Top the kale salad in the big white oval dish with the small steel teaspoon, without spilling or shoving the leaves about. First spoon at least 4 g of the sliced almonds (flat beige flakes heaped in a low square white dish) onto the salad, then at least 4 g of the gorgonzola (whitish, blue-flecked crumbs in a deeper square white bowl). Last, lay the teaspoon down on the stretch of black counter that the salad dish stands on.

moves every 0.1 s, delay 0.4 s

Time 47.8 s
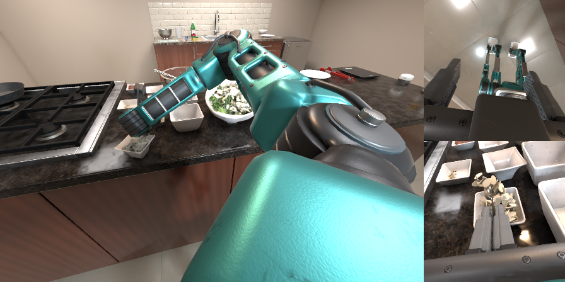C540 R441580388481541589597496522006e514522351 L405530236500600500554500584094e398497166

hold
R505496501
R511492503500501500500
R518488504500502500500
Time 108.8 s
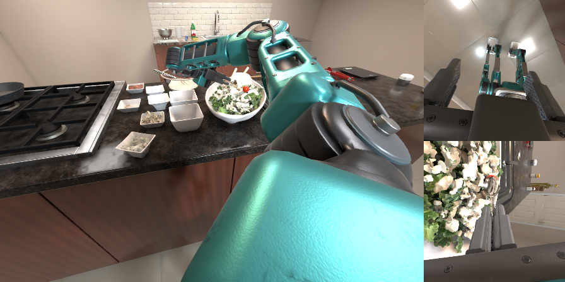C540 R518558412583544535538410522006e531518351 L405530236500600500554500584094e398497166

hold
hold
hold
hold
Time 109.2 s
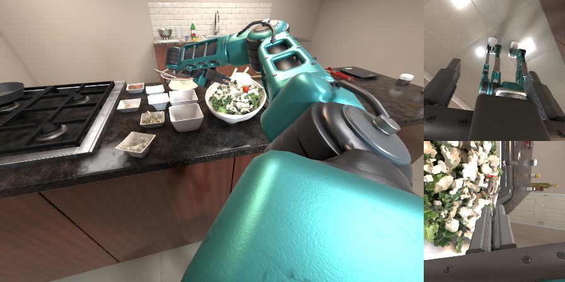C540 R518558412583544535538410522006e531518351 L405530236500600500554500584094e398497166

hold
hold
hold
hold
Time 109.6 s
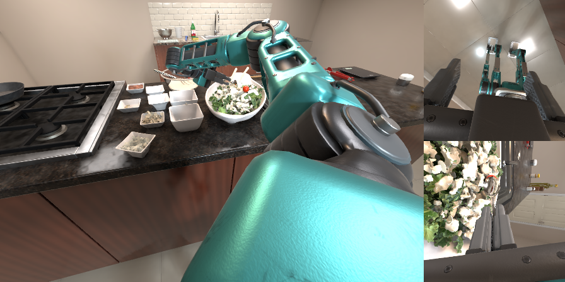C540 R518558412583544535538410522006e531518351 L405530236500600500554500584094e398497166

hold
hold
hold
hold
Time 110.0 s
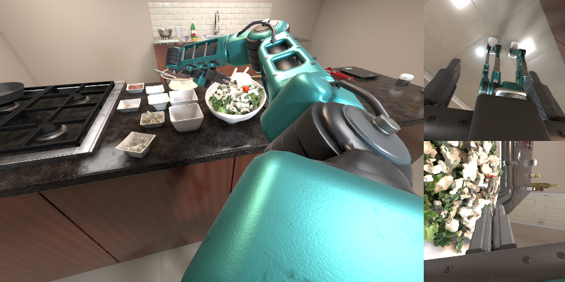C540 R518558412583544535538410522006e531518351 L405530236500600500554500584094e398497166

hold
hold
hold
hold
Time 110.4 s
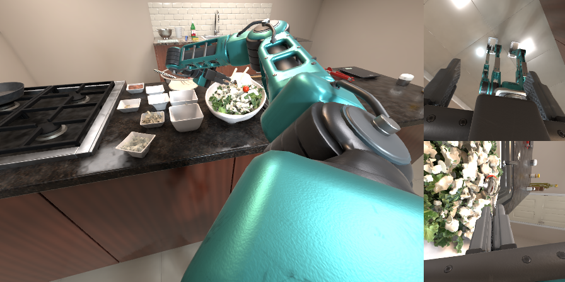C540 R518558412583544535538410522006e531518351 L405530236500600500554500584094e398497166

hold
hold
hold
hold
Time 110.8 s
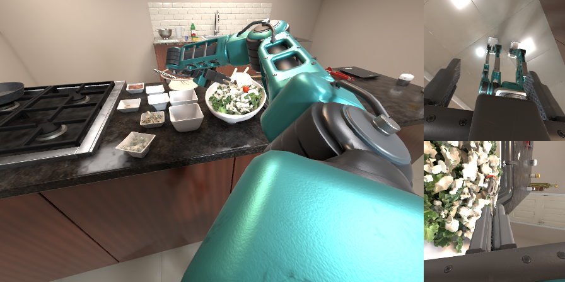C540 R518558412583544535538410522006e531518351 L405530236500600500554500584094e398497166

hold
hold
R494499497502500501500
R486499493504501503500
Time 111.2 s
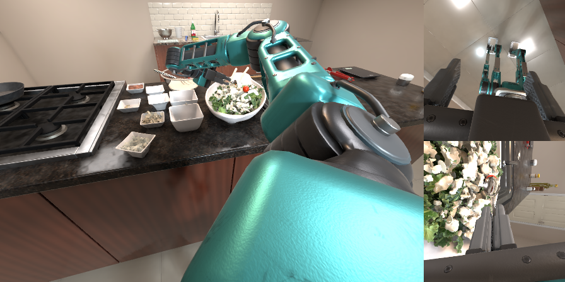C540 R518558412583544535538410522006e531518351 L405530236500600500554500584094e398497166

R477498488506501505500e488491499
R470498484509502507500e483487498
R462499479512502509500e479486497
R455501475513502511500e475488496
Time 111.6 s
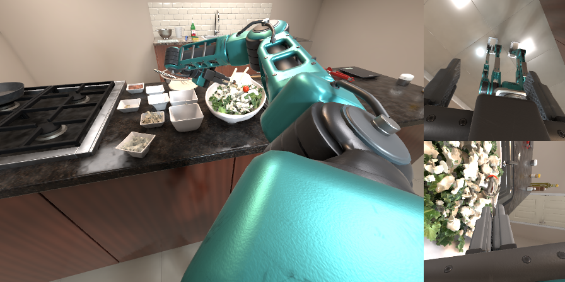C540 R515557410582544536540410519006e530518351 L405530236500600500554500584094e398497166

R448503472514502514500e471491495
R446504471515502515500e469493494
R446504471516502515500
R445504471516501516500
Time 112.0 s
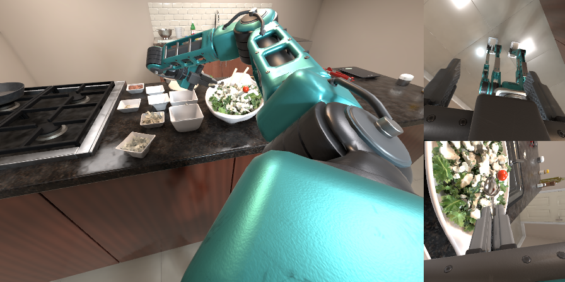C540 R499557402577548542552414503006e521512350 L405530236500600500554500584094e398497166

R446504471515501516500
R446504471515500516500
R446504471515499517500
R446505472514499517500
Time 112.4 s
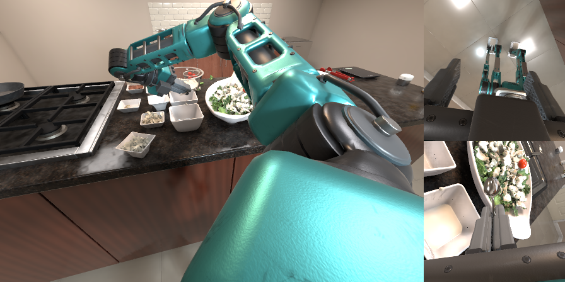C540 R474559390567553552569430482006e507510348 L405530236500600500554500584094e398497166

R447508472514498517500
R449513473514498517500
R452519475512497517500
R456524477511497516500
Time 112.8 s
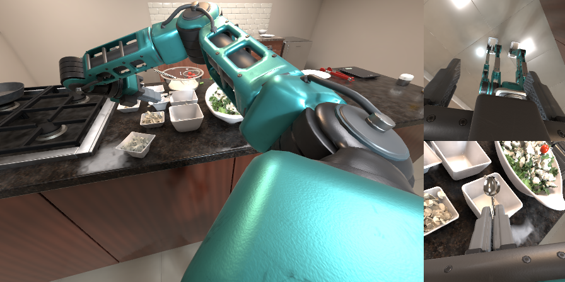C540 R450561377553554565584455469006e492512342 L405530236500600500554500584094e398497166

R461528480510497514500
R466530483508497512500
R475531488506498508500
R485531492504498505500
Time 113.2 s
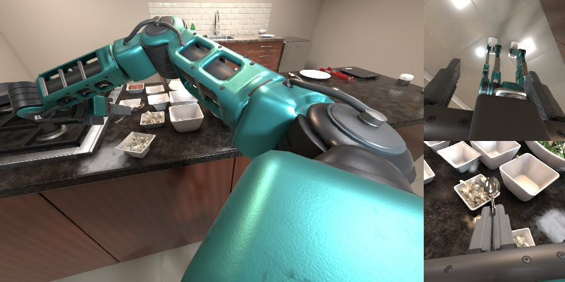C540 R428569366538551577593483466006e477518334 L405530236500600500554500584094e398497166

R493531496502499503500
R498530499
R499525500
R500519500
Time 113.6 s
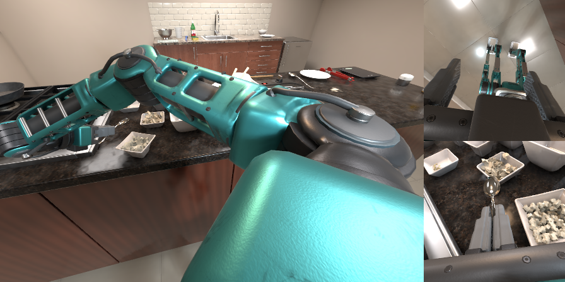C540 R417582361529548583595499468006e468528326 L405530236500600500554500584094e398497166

R500513500
R500509500
R500504500
hold
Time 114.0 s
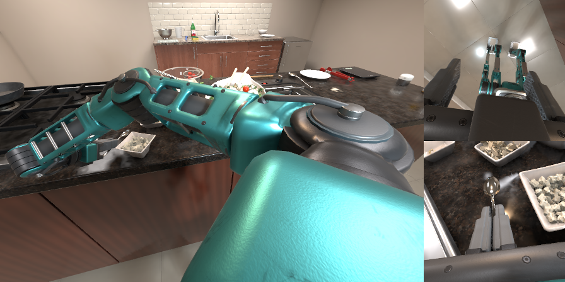C540 R416593361528547583595500468006e466535324 L405530236500600500554500584094e398497166

hold
hold
hold
hold
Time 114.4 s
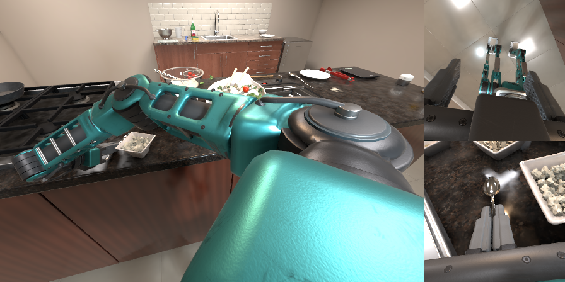C540 R416596361528548583595500468006e466537323 L405530236500600500554500584094e398497166

hold
hold
hold
hold
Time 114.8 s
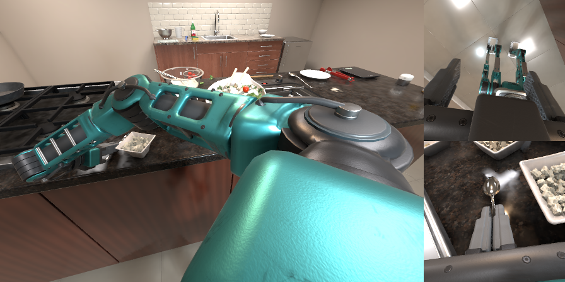C540 R416596361528548583595500468006e466537323 L405530236500600500554500584094e398497166

hold
hold
R500500500500500500522
hold
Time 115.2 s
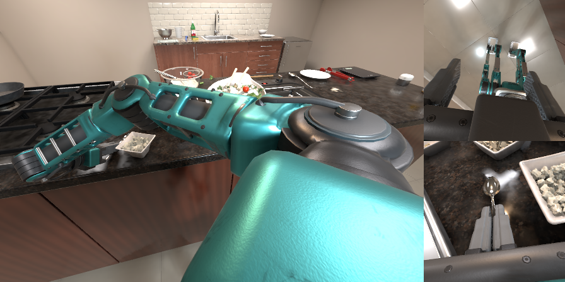C540 R416596361528548583595500468006e466537323 L405530236500600500554500584094e398497166

hold
hold
hold
hold
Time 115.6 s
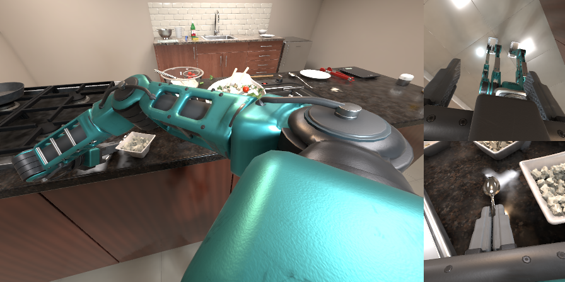C540 R416596361528548583595500468010e466537323 L405530236500600500554500584094e398497166

hold
hold
R500499499
R499491496
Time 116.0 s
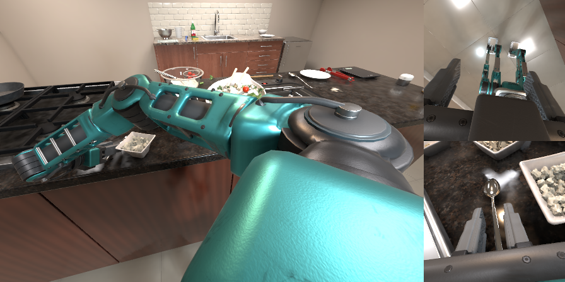C540 R416596361528548583595500468028e466537323 L405530236500600500554500584094e398497166

R498480492
R496469487
R496461483e499474498
R496454479e499470497
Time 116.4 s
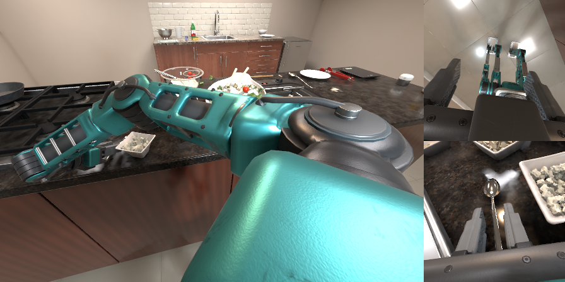C540 R416594360528548583595500468028e466536323 L405530236500600500554500584094e398497166

R497450477e498468494
R498450477e499463490
R499453479500500500500e499458485
R499462483
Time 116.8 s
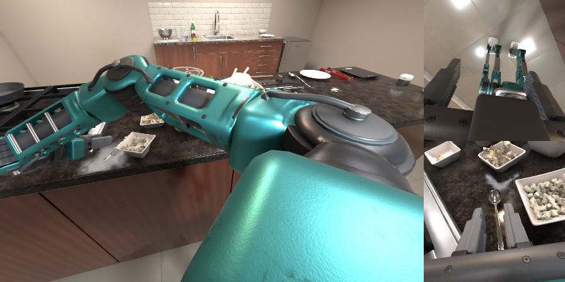C540 R414578353528548583595500468028e466525323 L405531236500600500554500584094e398497166

R499472488e500479490
R500485493e500487493
hold
hold
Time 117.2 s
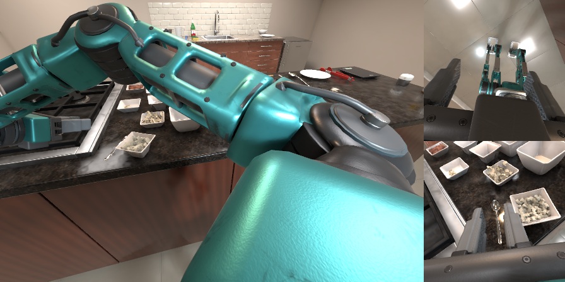C540 R413558344527548584595500469028e465509318 L405530236500600500554500584094e398497167

hold
hold
hold
hold
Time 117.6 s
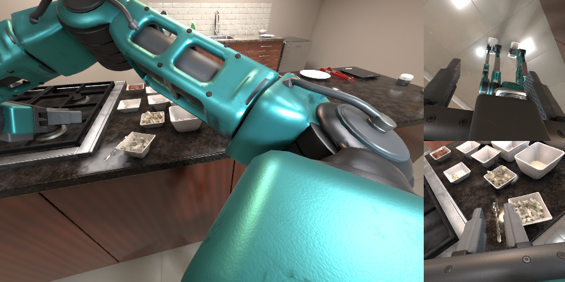C540 R413554342528548583595500468028e465506316 L405530236500600500554500584094e398497166

hold
hold
hold
hold
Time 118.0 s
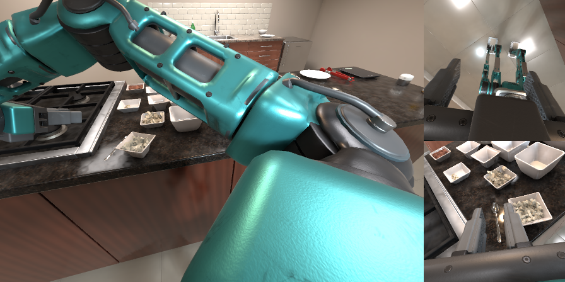C540 R413554342528548583595500468028e465506316 L405530236500600500554500584094e398497166

hold
hold
hold
hold
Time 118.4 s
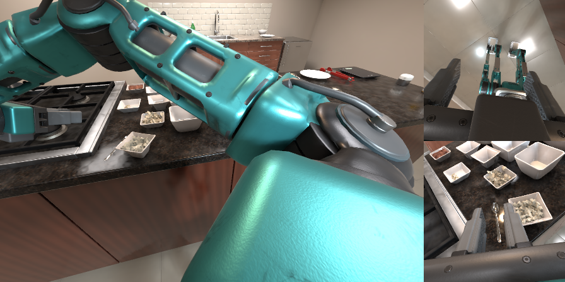C540 R413554342528548583595500468028e465506316 L405530236500600500554500584094e398497166

hold
hold
hold
hold
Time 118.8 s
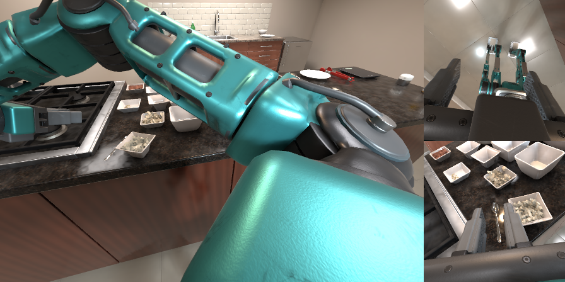C540 R413554342528548583595500468028e465506316 L405530236500600500554500584094e398497166

hold
hold
hold
hold
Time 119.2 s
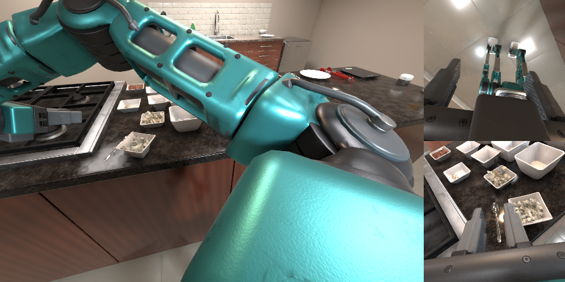C540 R413554342528548583595500468028e465506316 L405530236500600500554500584094e398497166

hold
hold
hold
hold
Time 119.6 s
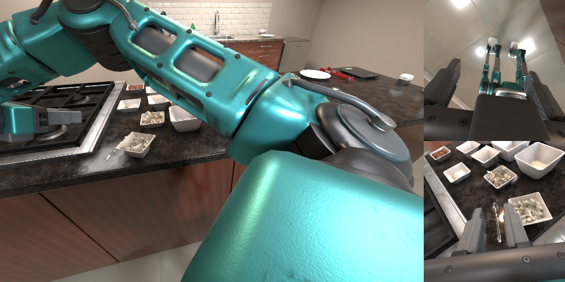C540 R413554342528548583595500468028e465506316 L405530236500600500554500584094e398497166

hold
hold
hold
hold
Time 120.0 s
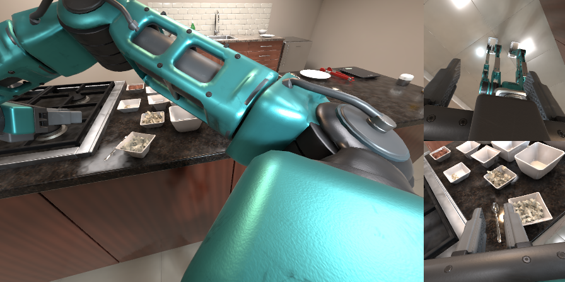C540 R413554342528548583595500468028e465506316 L405530236500600500554500584094e398497166

done
